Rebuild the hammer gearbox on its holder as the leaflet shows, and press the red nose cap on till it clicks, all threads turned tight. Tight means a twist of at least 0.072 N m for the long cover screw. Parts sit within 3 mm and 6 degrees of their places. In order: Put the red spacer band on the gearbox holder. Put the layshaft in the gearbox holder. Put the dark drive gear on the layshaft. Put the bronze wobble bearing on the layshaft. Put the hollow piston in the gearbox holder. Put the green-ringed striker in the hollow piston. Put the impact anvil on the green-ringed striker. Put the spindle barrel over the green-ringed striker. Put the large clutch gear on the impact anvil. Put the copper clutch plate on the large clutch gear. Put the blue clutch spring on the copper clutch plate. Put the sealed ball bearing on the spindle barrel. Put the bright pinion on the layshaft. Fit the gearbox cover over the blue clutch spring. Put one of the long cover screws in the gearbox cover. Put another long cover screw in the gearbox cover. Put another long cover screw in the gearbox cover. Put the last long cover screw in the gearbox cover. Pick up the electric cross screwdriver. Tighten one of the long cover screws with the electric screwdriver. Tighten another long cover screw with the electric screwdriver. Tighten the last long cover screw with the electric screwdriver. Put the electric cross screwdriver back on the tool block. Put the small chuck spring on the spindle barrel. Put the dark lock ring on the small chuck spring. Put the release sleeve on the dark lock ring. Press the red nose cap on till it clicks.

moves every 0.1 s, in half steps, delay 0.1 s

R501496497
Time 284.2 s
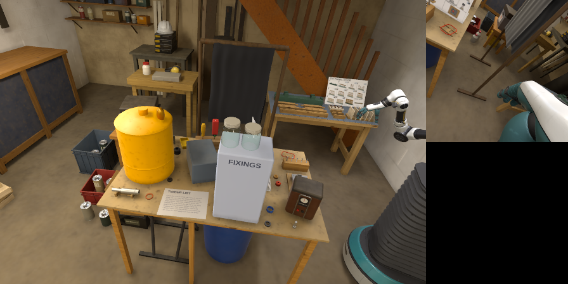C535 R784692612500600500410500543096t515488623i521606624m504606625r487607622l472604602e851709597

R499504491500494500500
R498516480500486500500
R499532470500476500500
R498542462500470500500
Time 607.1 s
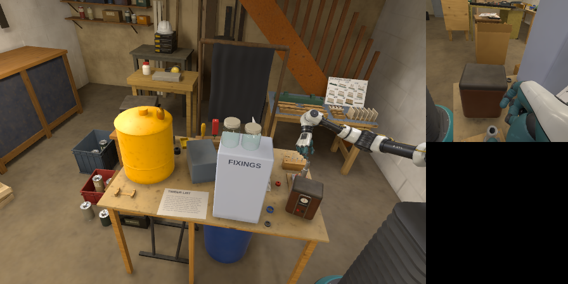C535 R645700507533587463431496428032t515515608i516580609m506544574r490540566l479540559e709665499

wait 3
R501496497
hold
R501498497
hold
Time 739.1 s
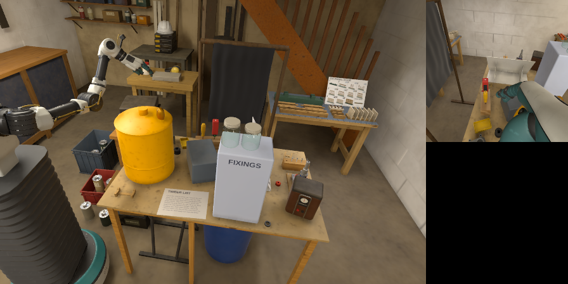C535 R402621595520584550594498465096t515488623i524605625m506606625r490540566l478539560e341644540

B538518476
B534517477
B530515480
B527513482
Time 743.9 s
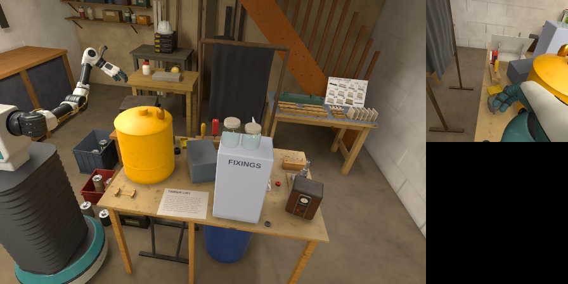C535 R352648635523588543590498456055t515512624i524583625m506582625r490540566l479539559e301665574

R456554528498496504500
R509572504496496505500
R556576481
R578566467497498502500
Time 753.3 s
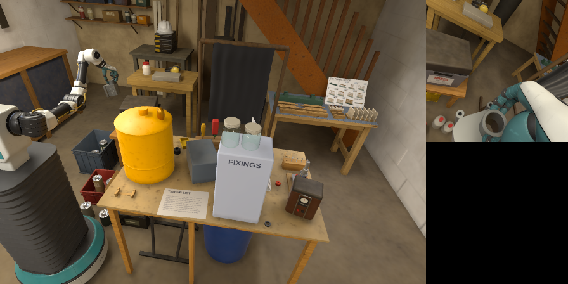C535 R331657647500600500554500584034t517521624i524570625m506571625r490543556l478542551e300664574

hold
hold
hold
R496482498e502484499
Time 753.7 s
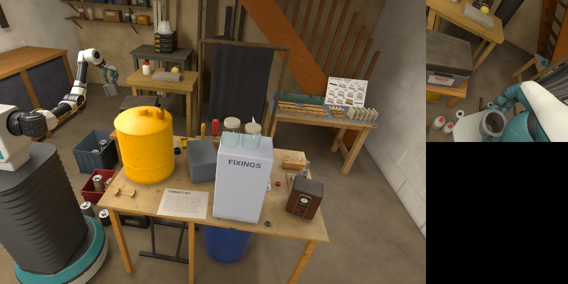C535 R331657648500600500554500584034t517521624i524570625m506571625r490543556l478542551e300664574

R497466495e502466496
R497446495t501534488i497482495e501448495
R497442495e501442495
R498450497e501448495
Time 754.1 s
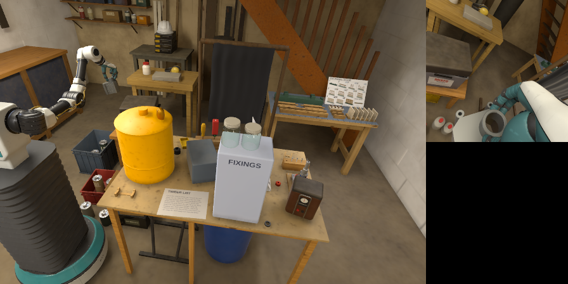C535 R331651647500600500554500584034t516521624i524570625m506571625r490543556l478542551e300658573

R499456498e501452495
R497458499e501454495
R497460499e501456495
R496462498e501458495
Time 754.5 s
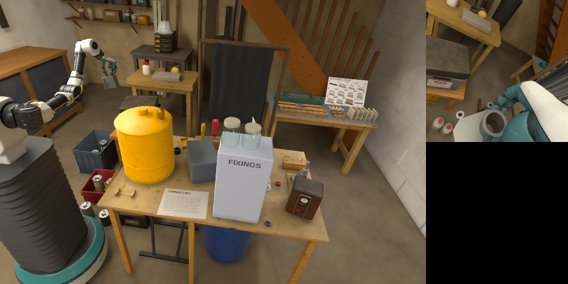C535 R331642647500600500554500584034t515521624i524570625m506571625r490543556l478542551e300648572

R496468498e501464495
R496480498
hold
hold
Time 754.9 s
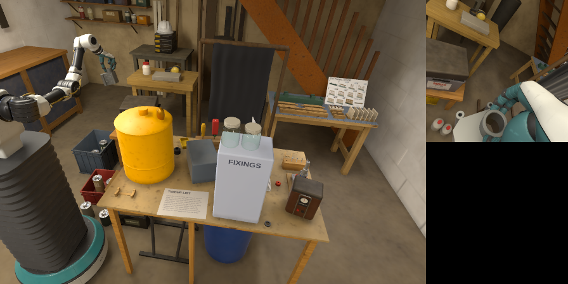C535 R331636647500600500554500584034t515521624i524570625m506571625r490543556l478542551e300641571

hold
R498490497
hold
B499499501
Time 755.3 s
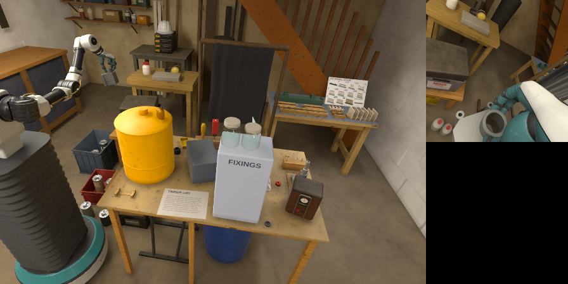C535 R331637648500600500554500584034t515521624i524570625m506571625r490543556l478542551e300642571

B495498503
B490495507
B484491511
B478488515
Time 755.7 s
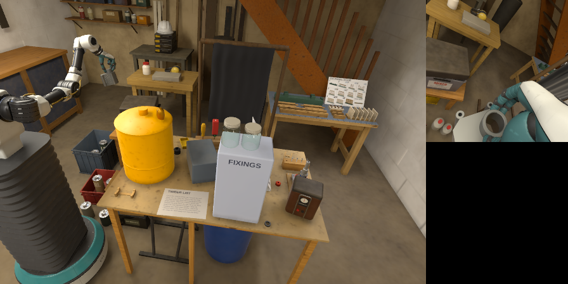C535 R330638647500600500553500585034t515521624i524570625m506571625r490543556l478542551e300642570

B472486518
B467483522
B463480525
B459478528
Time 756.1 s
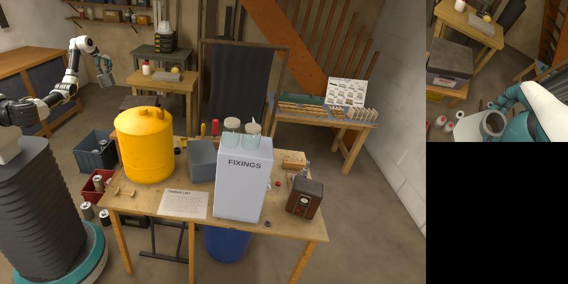C535 R327637638500600500548500587034t515521624i524570625m506571625r490543556l478542551e300642560

B455477530
B452475531
B450473533
B449471535
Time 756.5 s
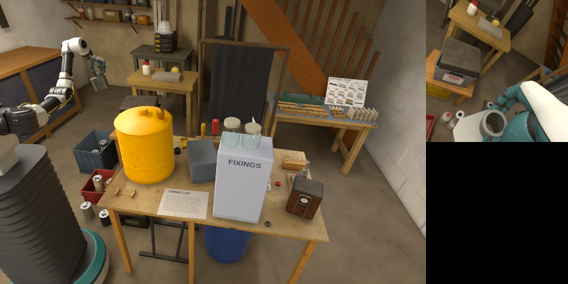C535 R321637625500600500541500591034t515521624i524570625m506571625r490543556l478542551e302642545

B448471536
B447471536
B448472535
B449472534
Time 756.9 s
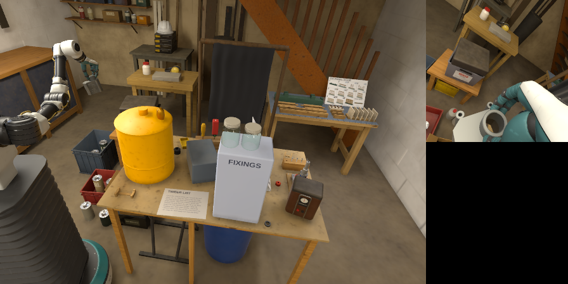C535 R317637608500600500531500595034t515521624i524570625m506571625r490543556l478542551e306642527

B450473533
B452474533
B456476530
B458478528
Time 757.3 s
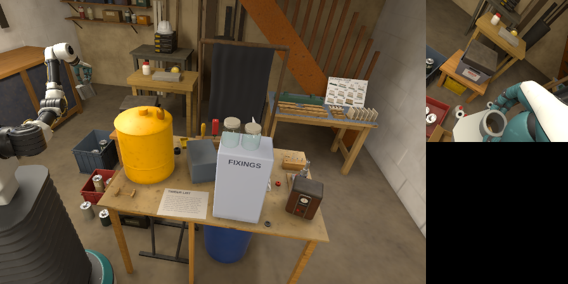C535 R314637591500600500521500598034t515521624i524570625m506571625r490543556l478542551e311642510

B462480526
B468483522
B472485519
B477488515
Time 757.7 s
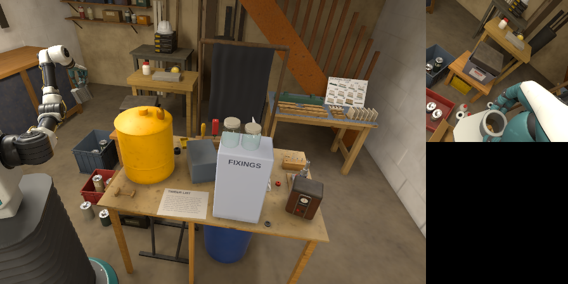C535 R312637579500600500513500599034t515521624i524570625m506571625r490543556l478542551e316642497

B483491511
B489494508
B494497504
B497497502
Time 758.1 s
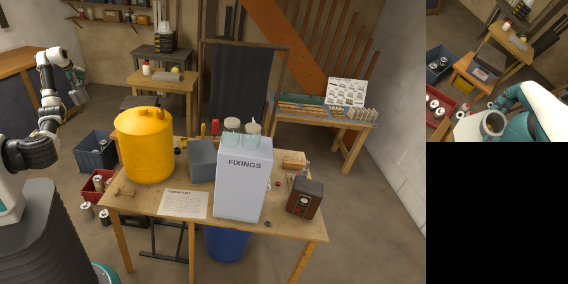C535 R312637573500600500509500600034t515521624i524570625m506571625r490543556l478542551e319642491

B495493505
B491487510
B487480514
B483474518
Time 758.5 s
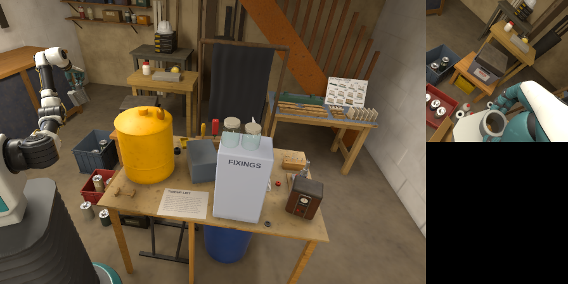C535 R311637573500600500508500600034t515521624i524570625m506571625r490543556l478542551e321642490

B480469522
B477466525
B476463526
B475461528
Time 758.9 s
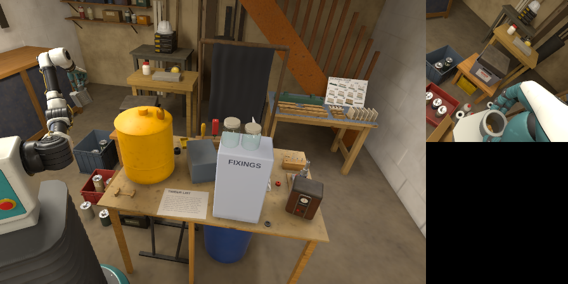C535 R317637568500600500502500600034t515521624i524570625m506571625r490543556l478542551e330642487

B475462528
B475463527
B476464525
B479467523
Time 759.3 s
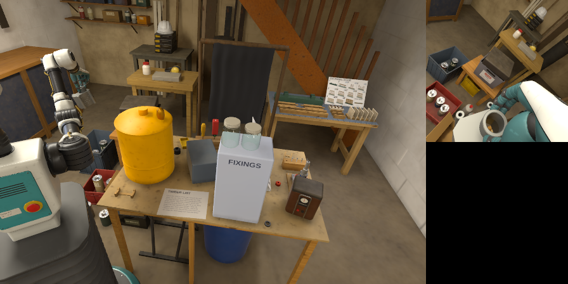C535 R322637564500600500493500600034t515521624i524570625m506571625r490543556l478542551e342642484

B482471520
B485477517
B488483513
B492489508
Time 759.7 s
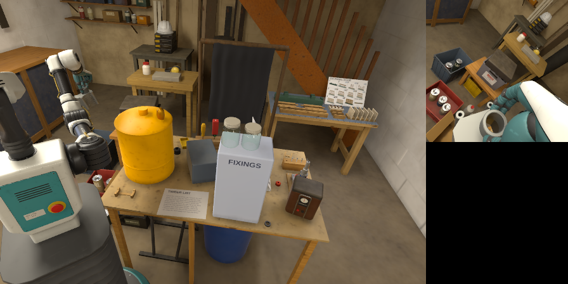C535 R327637562500600500487500599034t515521624i524570625m506571625r490543556l478542551e351642483

R496492493 B497495503
B496495504
B491488509
B485480515
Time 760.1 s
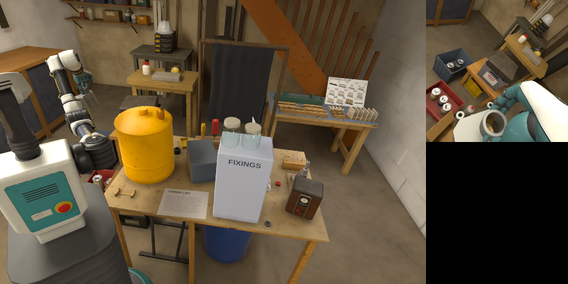C535 R326637560500600500485500599034t515521624i524570625m506571625r490543556l478542551e353642482

B481473519
B478469522
B477467523
B479470522
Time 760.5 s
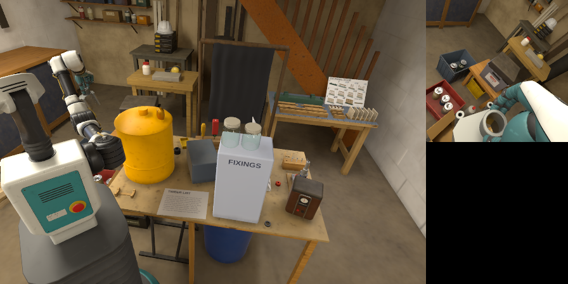C535 R331637557500600500480500598034t515521624i524570625m506571625r490543556l478542551e362642482

B483475518
B487483513
B493491507
hold
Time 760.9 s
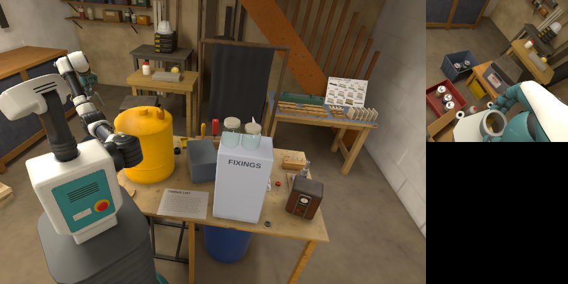C535 R336637556500600500474500597034t515521624i524570625m506571625r490543556l478542551e370642480

hold
hold
hold
hold
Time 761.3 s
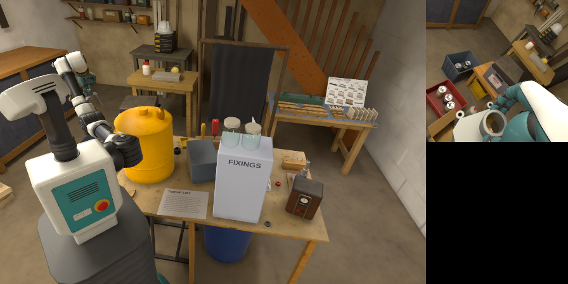C535 R334637555500600500474500597034t515521624i524570625m506571625r490543556l478542551e370642480

hold
hold
hold
hold
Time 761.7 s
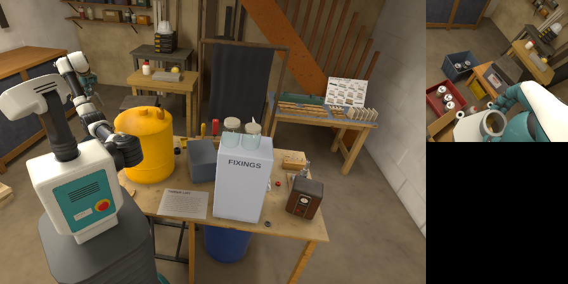C535 R336637555500600500474500597034t515521624i524570625m506571625r490543556l478542551e370642481

hold
B499499501
B493496504
B484490510
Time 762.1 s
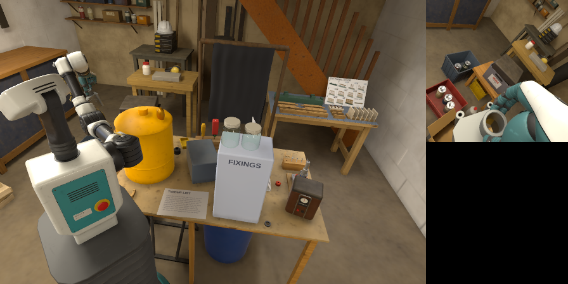C535 R335637555500600500474500597034t515521624i524570625m506571625r490543556l478542551e370642481

B474485516
B466480520
B460476524
B458475525
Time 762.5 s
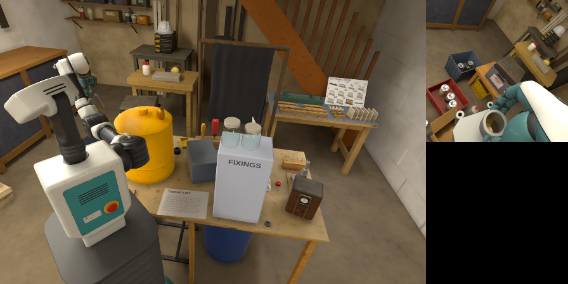C535 R339637549500600500470500595034t515521624i524570625m506571625r490543556l478542551e378643476

B460476524
B464478522
B471482519
B479487514
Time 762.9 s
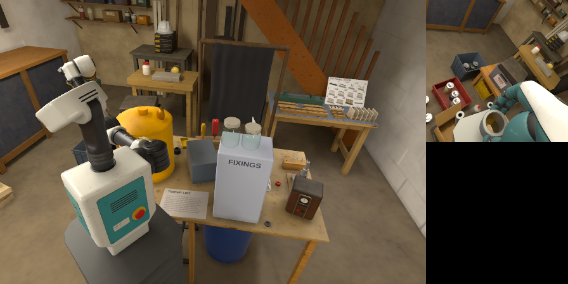C535 R348637538500600500463500593034t515521624i524570625m506571625r490543556l478542551e390642468

B488493507
B494497504
B490498506
B480495512
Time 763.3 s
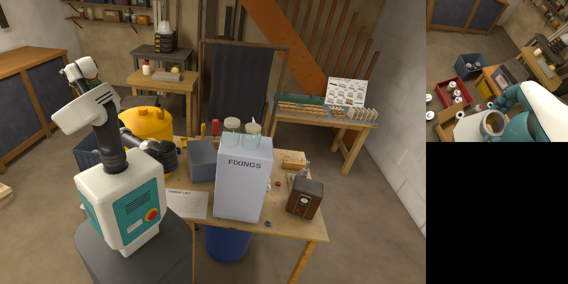C535 R350637534500600500461500592034t515521624i524570625m506571625r490543556l478542551e395642465

B470492518
B460490523
B452488527
B445486532
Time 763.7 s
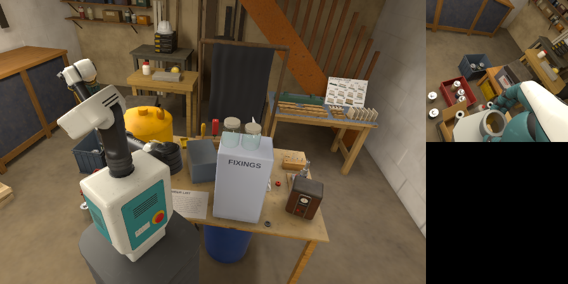C535 R352637525500600500456500590034t515521624i524570625m506571625r490543556l478542551e402643458

B441484535
B438483537
B436482538
B435482538
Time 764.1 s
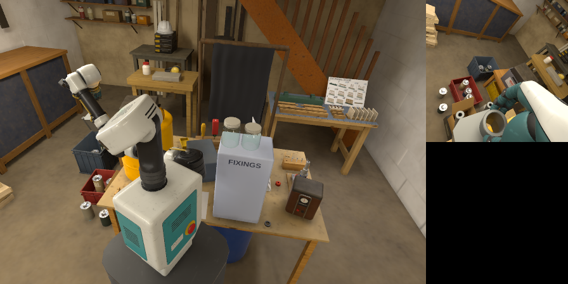C535 R361637504500600500447500585034t515521624i524570625m506571625r490543556l478542551e417642444

B436482538
B441484535
B446485532
B453487528
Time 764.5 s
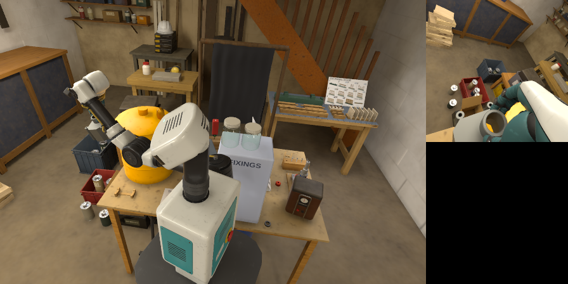C535 R374637484500600500438500578034t515521624i524570625m506571625r490543556l478542551e435642430

B460490524
B469492519
B479495513
B489498506
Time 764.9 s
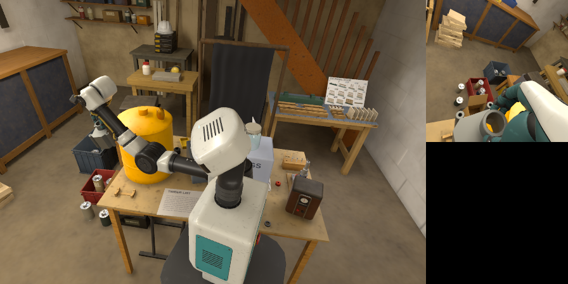C535 R383637471500600500432500574034t515521624i524570625m506571625r490543556l478542551e448642421

B495500502
B494500504
B488501508
B480501511
